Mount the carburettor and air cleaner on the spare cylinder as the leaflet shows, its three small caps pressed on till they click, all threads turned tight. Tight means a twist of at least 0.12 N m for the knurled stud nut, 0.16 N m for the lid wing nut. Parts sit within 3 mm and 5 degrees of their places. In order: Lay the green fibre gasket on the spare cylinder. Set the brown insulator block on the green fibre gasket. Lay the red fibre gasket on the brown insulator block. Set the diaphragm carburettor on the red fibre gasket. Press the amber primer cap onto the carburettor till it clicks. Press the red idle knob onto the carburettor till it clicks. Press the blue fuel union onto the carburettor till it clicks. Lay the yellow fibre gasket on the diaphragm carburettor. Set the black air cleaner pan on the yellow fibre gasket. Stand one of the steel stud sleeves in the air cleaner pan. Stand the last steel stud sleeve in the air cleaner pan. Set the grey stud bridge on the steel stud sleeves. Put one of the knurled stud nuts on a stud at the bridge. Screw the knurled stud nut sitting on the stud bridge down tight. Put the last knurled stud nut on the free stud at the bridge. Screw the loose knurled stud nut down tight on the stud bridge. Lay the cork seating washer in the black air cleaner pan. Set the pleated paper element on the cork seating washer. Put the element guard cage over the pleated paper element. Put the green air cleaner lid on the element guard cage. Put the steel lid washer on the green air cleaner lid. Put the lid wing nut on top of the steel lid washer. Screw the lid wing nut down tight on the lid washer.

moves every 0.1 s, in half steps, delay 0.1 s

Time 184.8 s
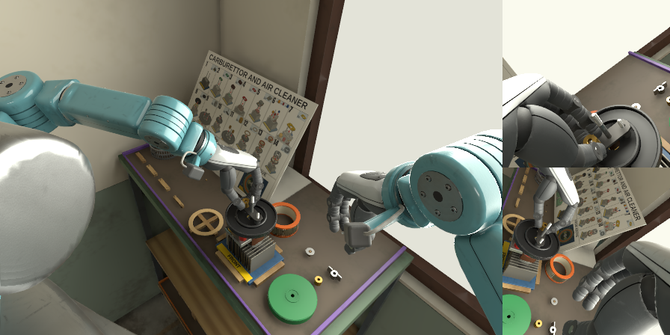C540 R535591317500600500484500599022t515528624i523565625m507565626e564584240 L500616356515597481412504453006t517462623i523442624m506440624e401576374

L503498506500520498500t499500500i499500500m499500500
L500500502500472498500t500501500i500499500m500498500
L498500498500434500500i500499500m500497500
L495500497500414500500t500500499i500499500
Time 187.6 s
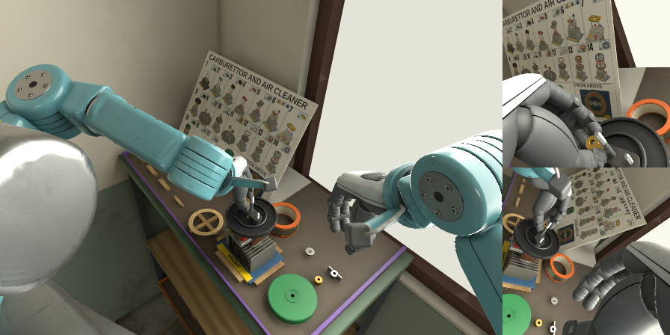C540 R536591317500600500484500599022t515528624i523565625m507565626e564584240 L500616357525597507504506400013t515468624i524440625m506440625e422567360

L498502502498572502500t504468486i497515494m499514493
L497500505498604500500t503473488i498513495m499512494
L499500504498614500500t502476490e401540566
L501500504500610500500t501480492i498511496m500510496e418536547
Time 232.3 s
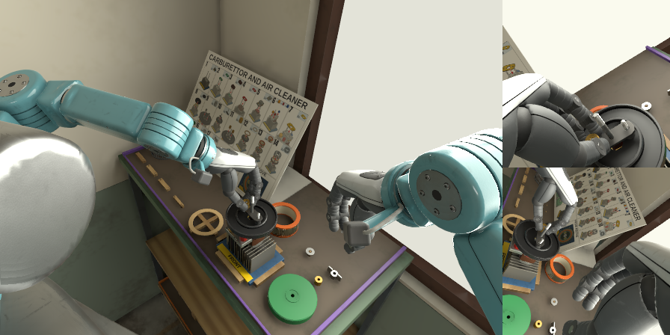C540 R535591318500600500484500599022t515528624i523565625m507565626e564584240 L499616357517597484419504442004t524460623i524441624m505442623e403575373

L506498501499554496500t488490496i498506498m501501500
L504496499500520498500m501499501
Lt488488495i499506498m501498501
Lt491488495
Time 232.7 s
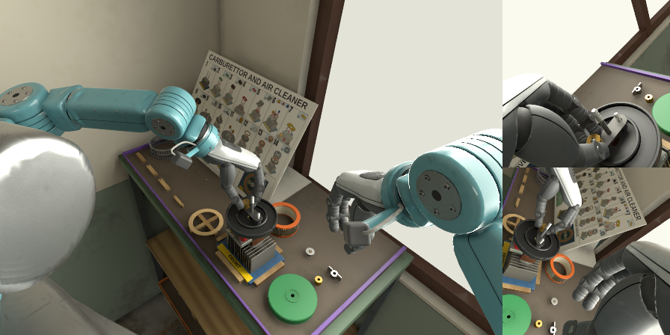C540 R535591318500600500484500599022t515528624i523565625m507565626e564584240 L500616357512597479405505471006t519463624i523440625m505444623e400582376

Lt494491497i500504499
Lt499497499i499501500m500499500
Lt501500500i499499500
Lt501501500i499499500m500499500
L502500498t501501500i500498500m500498500
Lm500498500
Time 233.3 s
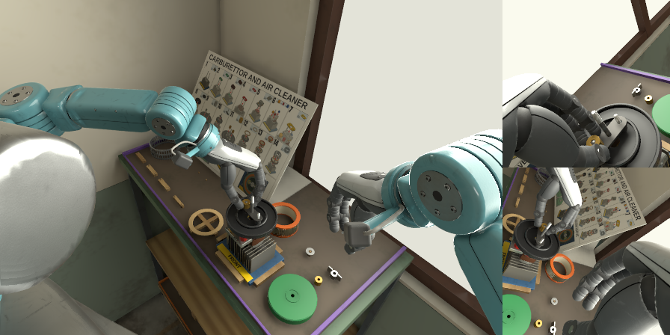C540 R535591318500600500484500599022t515528624i523565625m507565626e564584240 L500616357512597478405506471010t519466624i523440625m505443623e400582376

L500500500500494500500i501500500m500498500
L498502500500464502500t500500499
L494502501500430502500i500501500e504446485
L495500497500412500500
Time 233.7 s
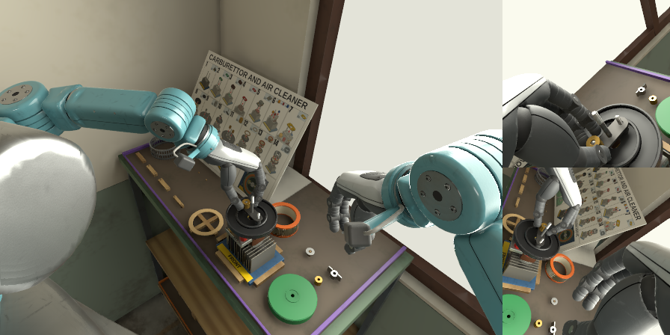C540 R535591318500600500484500599022t515528624i523565625m507565626e564584240 L500616357514597480408505460012t519467624i524439625m505440623e400580376

L497500494500408500500
L499500494500406500500
L501500496502410500500t496502501m501498502e579464447
L501498496502440500500t496499501i500503500m501501502
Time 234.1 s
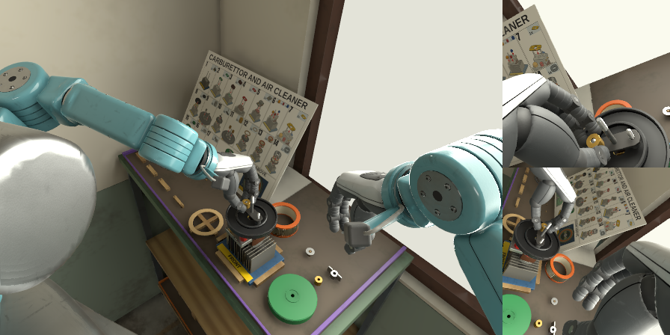C540 R535591318500600500484500599022t515528624i523565625m507565626e564584240 L500616357524597492453505412012t519467623i523439625m505440623e409569369

L500500498
Lt499496500i501503500m500504500
Lt500496500i500499500m500504500
Lt500490497i499503499m500504498
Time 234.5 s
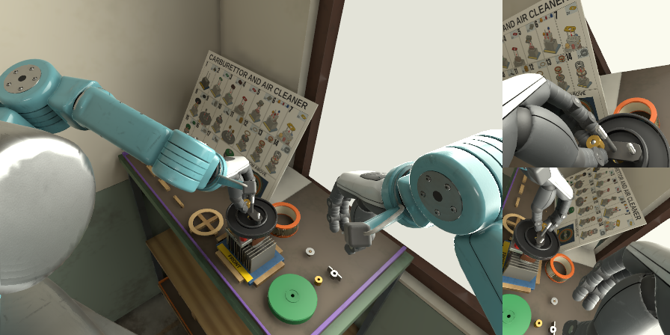C540 R535591318500600500484500599022t515528624i523565625m507565626e564583240 L500616357525597500478505403011t516467624i524441625m506441625e416566364

Lt502480493i498509497m499508496
Lt502478491i498511496m499509495
L500500502500502500500i498511496m499511495
L499500504500534500500t503476490i498512496m500512494
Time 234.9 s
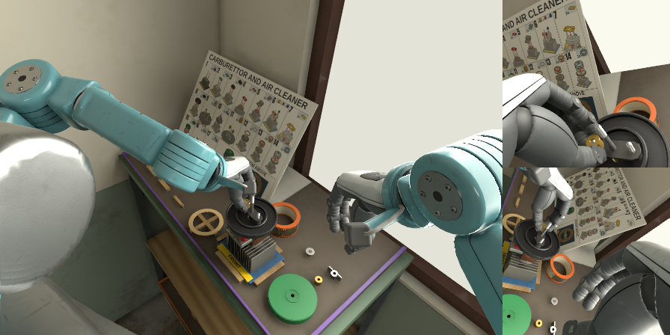C540 R535591318500600500484500599022t515528624i523565625m507565626e564583240 L500616356525597500477505403007t515464624i524442625m506442625e416566364

L499500506500570500500t504474489i498513495m500513494
L501500506500590500500t502478491i498511496m500511495e430534545
L503500506500594500500t499476490i497512495
L505498503498592498500t496474489i497513495
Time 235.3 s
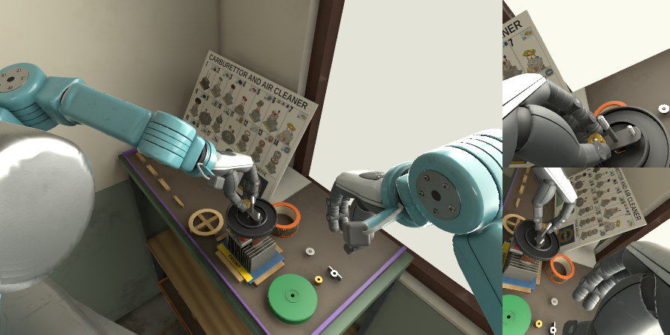C540 R535591318500600500484500599022t515528624i523565625m507565626e564584240 L499617357520597488432505427006t521464624i524441625m506445624e406571371

L505498503498586498500t494480492i498511496m499504498
L506498501500560498500t494483493i499511496m500501499
L504500499502528498500t495485494m500496502
Lt495483494i498512496
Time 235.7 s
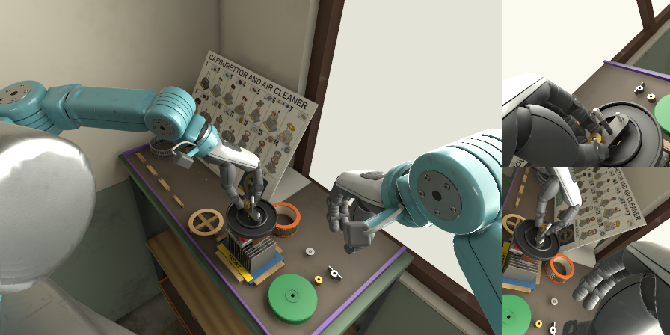C540 R535591318500600500484500599022t515528624i523565625m507565626e564584240 L500616358512597478405505469003t519463624i524440625m505451621e400581376

L502498500t495481492i497513495
Lt496482493i497512496m501497502
Lt498492497i499506498m500499501
Lt500501500i501500500m500499500
Lt500501500i501499500
Lt499502500i500498500m500497500
Lt499501500i500498500m500496501
Lt499503500i500496500m500494501
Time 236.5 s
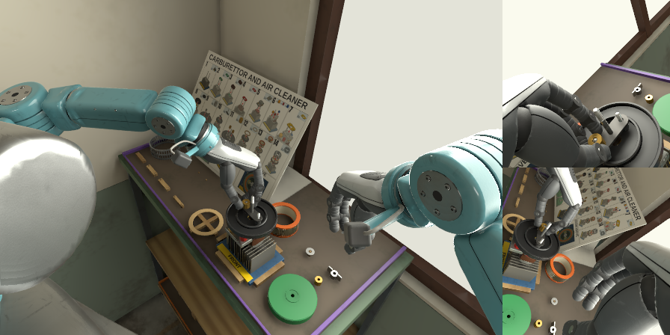C540 R535591318500600500484500599022t515528624i523565625m507565626e564584240 L500616358513597478404506471006t520466624i525439626m505451621e400582376

Li500498500m500494501
hold
Li500501500
L500502500500498500500t498501500m501496502
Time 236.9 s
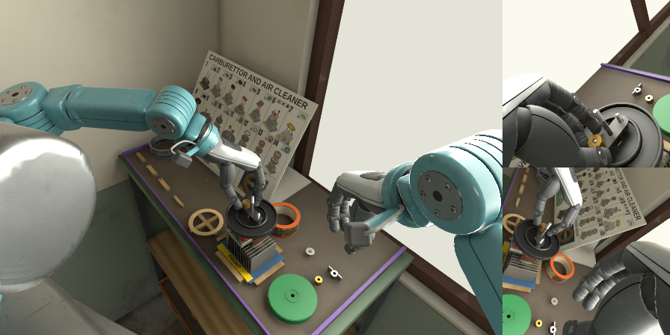C540 R535591318500600500484500599022t515528624i523565625m507565626e564584240 L500616358513597478404506471014t519469624i524436626m505445622e400582376

L498502498500474502500t497501500m501495503
L497500496500440502500t497501500i499500500m501494503e502452488
L497498494500418500500
L497500494500410500500
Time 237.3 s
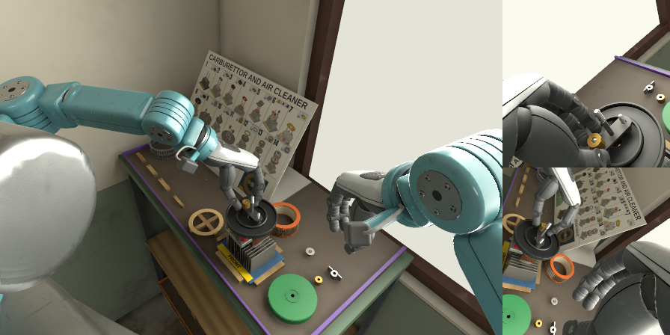C540 R535591318500600500484500599022t515528624i523565625m507565626e564584240 L500616357516597481413505451016t517469624i524437626m506439625e400577375

L499500494500408500500t499500500m500499500e562452458
L501500494500406500500m500499500
L501498494502426500500t499495500i500506500m500505500
L499500496502464500500m500504500
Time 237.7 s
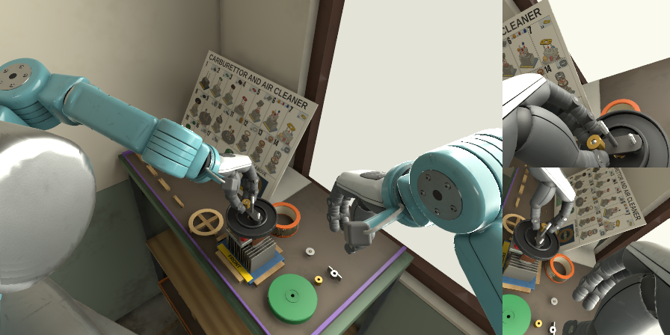C540 R535591318500600500484500599022t515528624i523565625m507565626e564583240 L500616357525597495463505407018t516470624i524436626m506437625e412567367

Lt500495500i500506499m500505500
Li500502499m500501500
L500500500t501490497i499506498m500504498
Lt502480492i498511496m499508496
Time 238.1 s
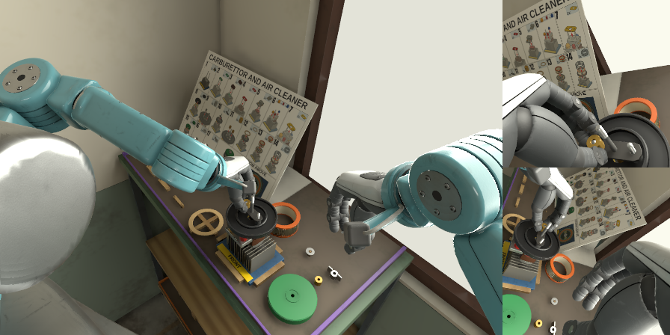C540 R535591318500600500484500599022t515528624i523565625m507565626e564583240 L500616357525597500478506403010t515466625i524441626m506442625e416566364

Lt502479491i498512496m499509495
Lt502482493i498510496m499508496
L500500502500520500500t503480492i498511496m500510496
L499500506500558500500t503482493m500509496e447514535
L499500506498584500500i498510497
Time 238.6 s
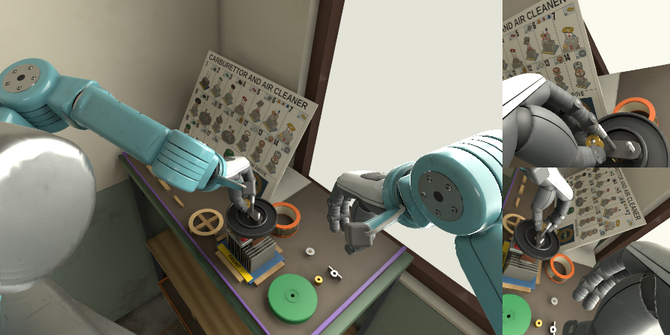C540 R535591317500600500484500599022t515528624i523565625m507565626e564583240 L500616357525597499472506404006t515464624i524443625m506443624e415566365

L501500506498592500500t500480493
L503500506500592500500t498478492i497512496e447544535
L505500503500590498500t496480492m500505498
L505498503500574498500t494485494i497511496m500501500
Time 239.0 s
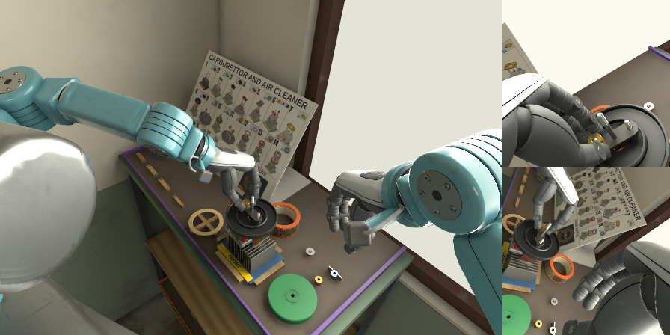C540 R535591318500600500484500599022t515528624i523565625m507565626e564584240 L499617357518597483420505440005t521464624i525441626m506446623e401574374

L504498501500540498500t493486495i497510496
Li497511496
Lt493484494
Lt494482493i498512496
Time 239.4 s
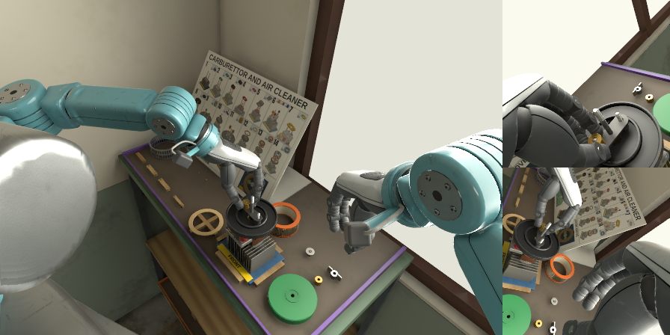C540 R535591318500600500484500599022t515528624i523565625m507565626e564584240 L500616358512597478405505470006t520465624i524441626m506447623e400580376

Lt496489496i499507498
Lt501498500i500501500
Lt505502501i500499500m500499500
Lt504502500i499498500m500498500
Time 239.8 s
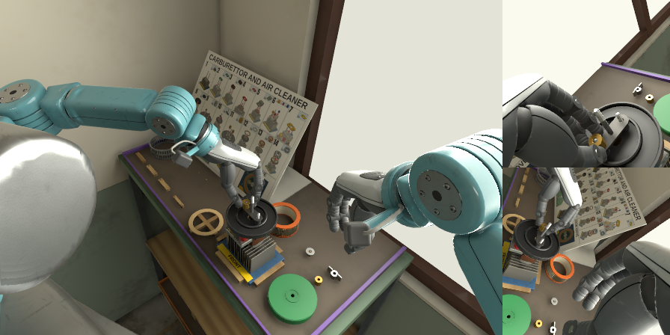C540 R535591318500600500484500599022t515528624i523565625m507565626e564584240 L500616358513597478405506470007t516465625i524440626m506447623e400580376

Lt503502499m500497500
Lt502502499i500497499m500497500
Lt501504500i500496500m500495501
Lt500503500m500496500
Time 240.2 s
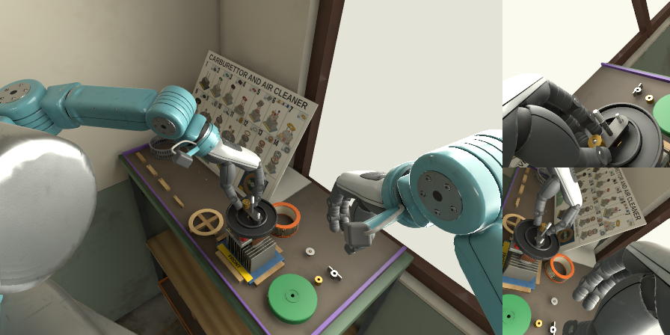C540 R535591318500600500484500599022t515528624i523565625m507565626e564584240 L500616358512597478405505470013t519468624i524438626m506444623e400580376

Lt500501500i500498500m500497500
Lt498500500m500497501
L498500500500488500500t497499500i500501499
L498502498500454500500m500497501
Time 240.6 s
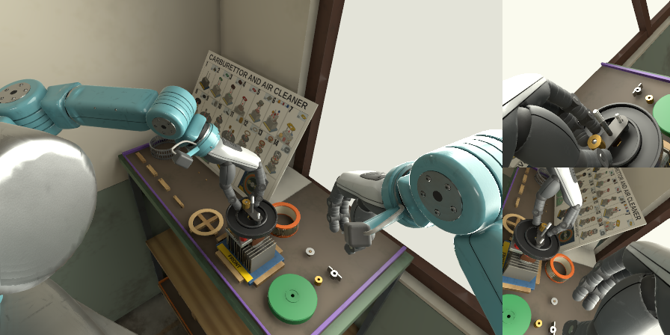C540 R535591318500600500484500599022t515528624i523565625m507565626e564584240 L500616358513597478405505469018t518470624i524435626m506439624e400580376

L495502495500426502500t498499500i500501500
L497500492500414500500
L499498494500408500500t499500500e554444459
L499500494500406500500m501500501
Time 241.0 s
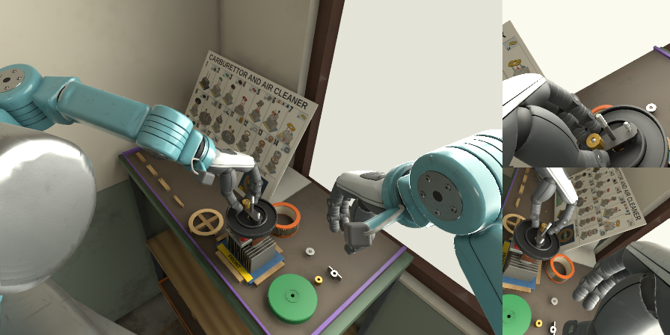C540 R535591318500600500484500599022t515528624i523565625m507565626e564584240 L500617357522597487434505425018t516470624i524436625m506437625e403572373

L501500494502414500500t499497500i500504500m501502501
L499500496502448500500t499495500i500505500m500504500
Li500506500m500505500
Lt500496500i500505500m500505500
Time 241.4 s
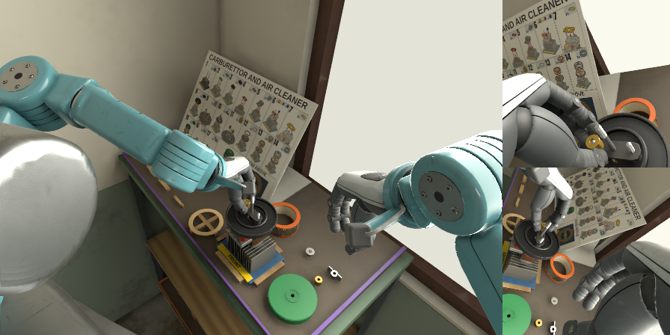C540 R536591317500600500484500599022t515528624i523565625m507565626e564584240 L500616356526597500478506403012t515467624i524440626m506440625e416565364

Lt501495499i499503499m500502499
Lt502484494i498508496m499506496
L500500500500508502500t503474489i497512494m499510494
L501500504500542502500t502481493i498510496m500507497e461506524
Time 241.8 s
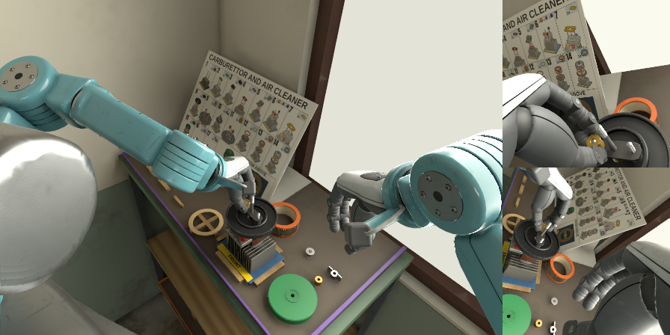C540 R535591318500600500484500599022t515528624i523565625m507565626e564584240 L500616356525597500477506403008t515465624i524442625m506442624e416565364

L501500506498576500500t502481493m500507497
L501500506498592498500t501478491i498512496m500508497
L503500506500594498500t501475489i498514495m500508496
L505500503500590500500t499481492i498512495m500504498e462546528
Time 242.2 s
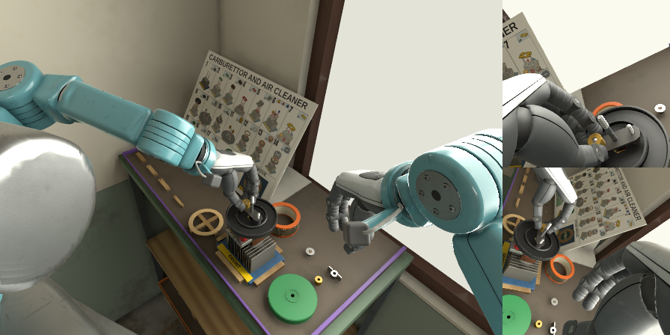C540 R535591318500600500484500599022t515528624i523565625m507565626e564584240 L499617357520597486430505429006t518464624i524440626m506445623e405570371

L507498503500582500500t497482493m500502499
L504496501500554498500t495483494i497512496m500501500
Lt494481492i497513495
L502496500502504498500t493478490i497514495
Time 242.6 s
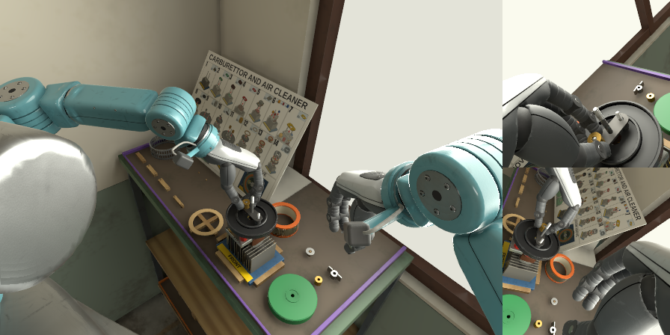C540 R535591318500600500484500599022t515528624i523565625m507565626e564584240 L500617358512597478405505470004t521463624i524440625m506448622e400579376

Lt493477489i497516494m500501499
Lt492478490i497515494
Lt496483493i498512496m501500500
Lt497493498i499505499m501500500
Lt500501500i500499500m500499500
Lt499501500i500499500m500498500
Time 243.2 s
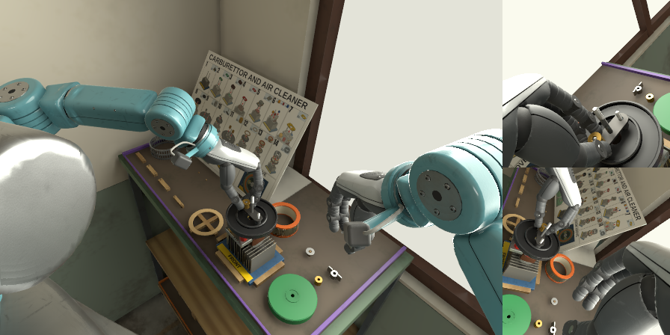C540 R535591318500600500484500599022t515528624i523565625m507565626e564584240 L500617358513597479405506470005t522464624i524440626m506448622e399580376

Lt499501500i500498500m500497501
Lt499501500i500497500m500497501
Lt499502500m500496501
Lt499502499
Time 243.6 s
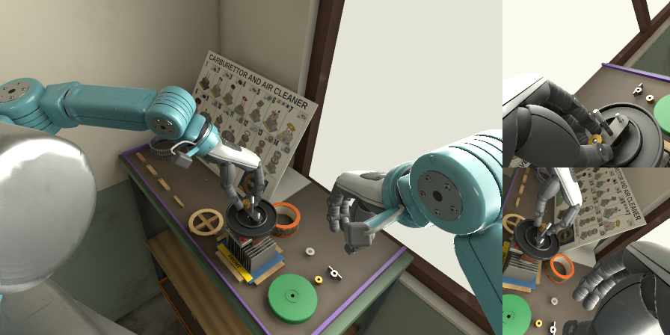C540 R535591318500600500484500599022t515528624i523565625m507565626e564584240 L500616358513597479405506470011t522467624i524438626m506445623e399580376

Lm500498500
hold
L500500498500496500500t497501501m500497501
L498502498498468502500t496501501m500496502
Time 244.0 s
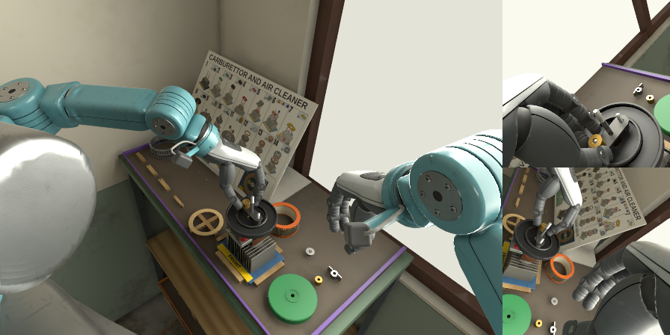C540 R535591318500600500484500599022t515528624i523565625m507565626e564584240 L500616358513597479405506470014t521468623i524436626m506443623e399580376

L495502497500436502500t495501501m501495502
L497500492500418500500e524440474
L499498492500410500500e545440463
L499498494500406500500t499500500m500499500e567452453
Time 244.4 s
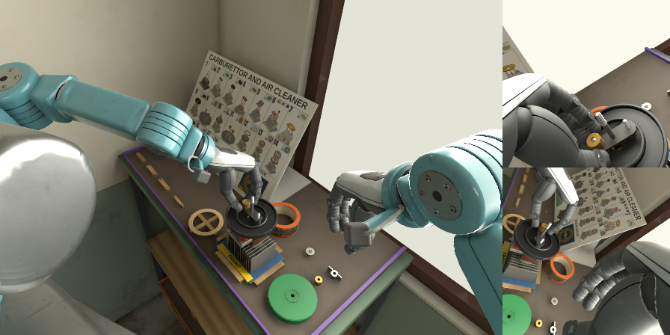C540 R535591318500600500484500599022t515528624i523565625m507565626e564584240 L499617357520597486429505429018t516470624i524436626m506438625e402572373

L501498494502406500500t499498500i500502500m500501500
L501502496502434500500t499494500i500506500m500505500
L500500498500472500500
L498500500t500495500i500506500m500505500
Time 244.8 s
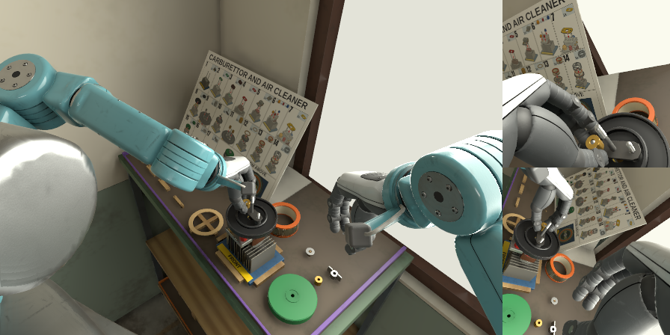C540 R536591317500600500484500599022t515528624i523565625m507565626e564584240 L500616356525597500477506403012t515467625i524440626m507440625e415564364

Lt501492497i499505498m500503498
Lt502480492i498510496m499507496
Lt503474488i497513494m499510494
L500500502500526500500t502476490i498512495m499509495e476504516
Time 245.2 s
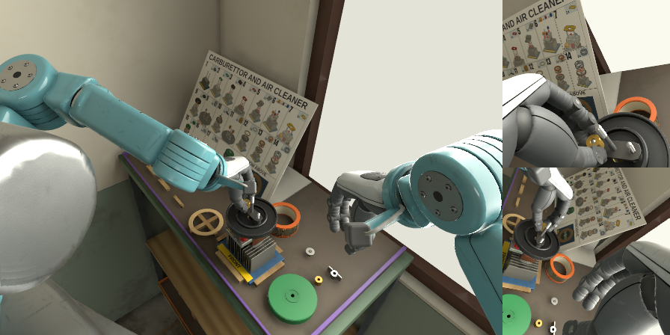C540 R535591318500600500484500599022t515528624i523565625m507565626e564584240 L500616356525597499478505403008t515465624i524442626m506442625e416564363

L499500506500564500500t503475489i498513495m499510495
L499500506500588500500t502474488i498514494m500511495e427534550
L501500508500594500500m500510495
L505498505500592498500t501475489m500507496
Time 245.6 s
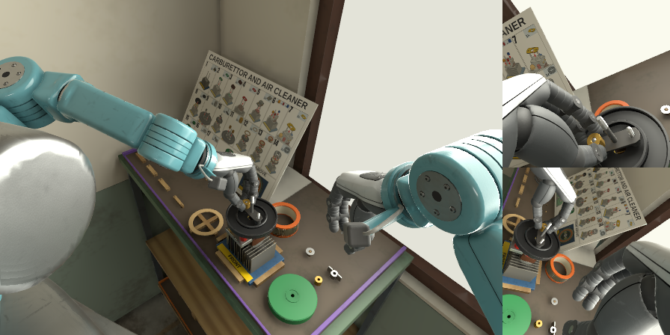C540 R535591318500600500484500599022t515528624i523565625m507565626e564584240 L499617357521597488435505424005t517463624i525441626m506445623e406568370

L507498505500588498500t500477490m500506497
L507496503500568498500e490536514
L504496501500534498500t496477490m500502499
Lt494478490m501500500
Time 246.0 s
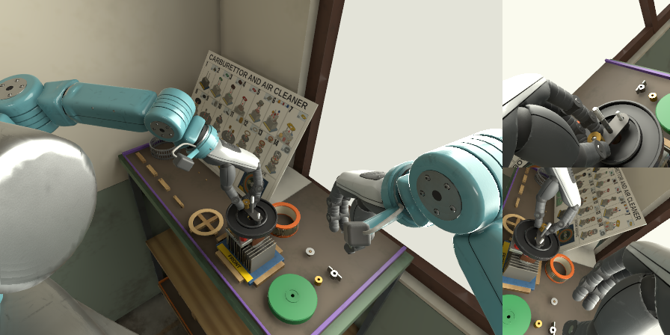C540 R535591318500600500484500599022t515528624i523565625m507565626e564584240 L500617358512597479405505469004t522463624i525441626m506448622e399578375

Lt493479491i496514494m500499500
Lt492479491
Lt495489496i498508497
Lt501500500i501501500m501500500
Lt500501500i501500500m500499500
Lt500502500i501499500m500498500
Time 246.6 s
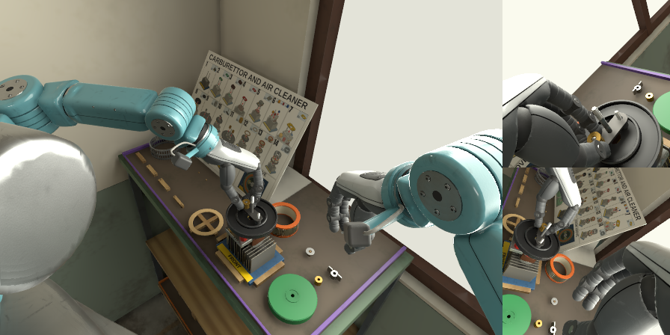C540 R535591318500600500484500599022t515528624i523565625m507565626e564584240 L500617358512597479405506470005t522464624i524440626m506448622e399578376

Li500498500m500497501
Lt499502500i500497500m500496501
Li500497500m500496501
hold
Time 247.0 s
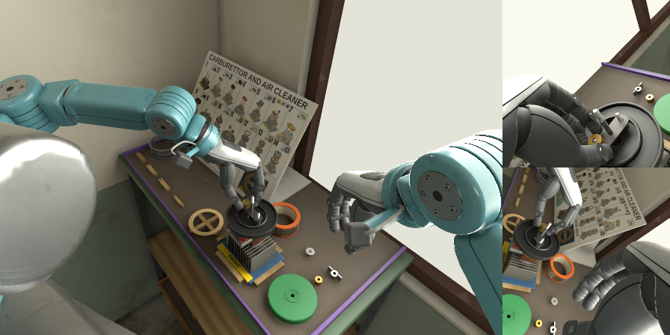C540 R535591318500600500484500599022t515528624i523565625m507565626e564584240 L500616358512597479405506470010t522467624i525438626m506446622e399578376

Lt499501500m500497500
Lt497501500m500496501
L500500498498482500500t495502500i499501500m501496502
L497500496498448500500m501496502
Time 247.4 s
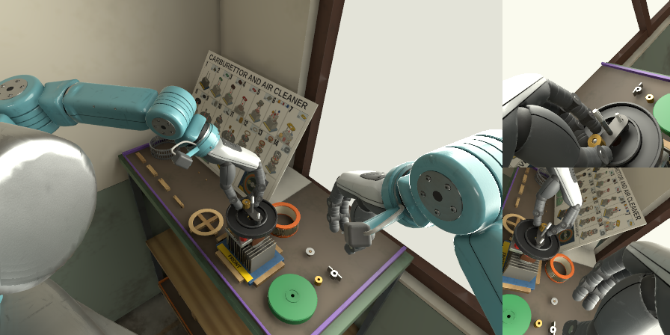C540 R535591318500600500484500599022t515528624i523565625m507565626e564584240 L500616358513597479405505469015t520468624i525436626m506441623e399578375

L495500495500422500500t497501500
L497500494502410500500
L499500494500408500500t498500500m500499500
L501500494500406500500e575458448
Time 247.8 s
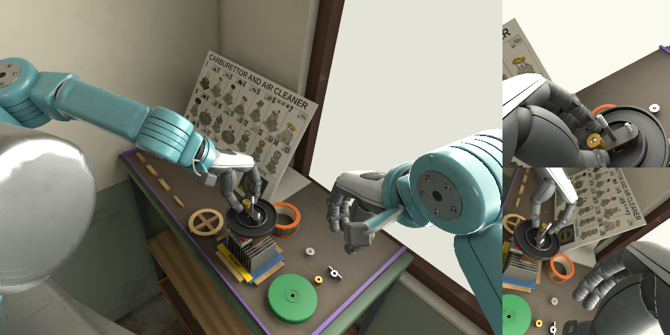C540 R535591318500600500484500599022t515528624i523565625m507565626e564584240 L500616357522597489437505422017t516469624i524437626m507438625e403569371

L499500496500420500500t499497500i500505499m500504500
L499500496502456500500t500496501i500506500
L500500498500486502500t500496500m500504500
L500500500t500496500i500499500m500504500
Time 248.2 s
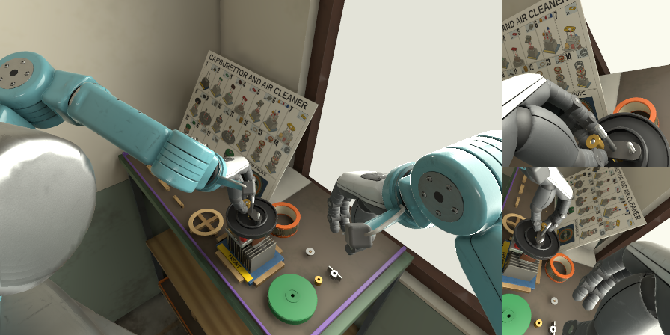C540 R535591318500600500484500599022t515528624i523565625m507565626e564584240 L500616357526597500478506403011t515467625i524441626m507441625e415563363

Lt500496499i499502499m500501500
Lt501486495i498508497m499506497
Lt502478491i498512496m499509495
Lt502480492
L500500502500514500500i498511496
L499500504500550500500m500509496e454512532
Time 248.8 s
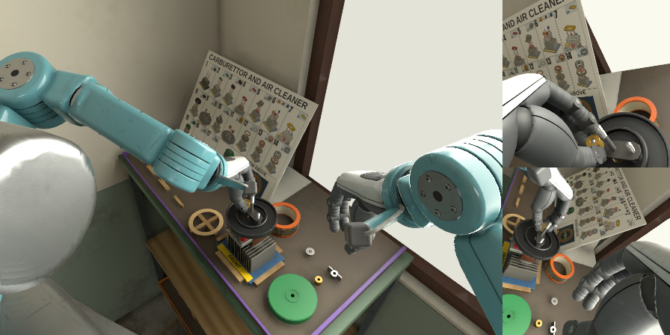C540 R535591318500600500484500599022t515528624i523565625m507565626e564584240 L500616356525597500478505403007t515464624i524442625m506442625e416563362

L499500506500580500500t502481493
L501500506500592500500t501478492i498512496m500509496e429542550
L503500506500594498500t499478491i498513495
L505500503500590498500t499482493i498512496m500504498
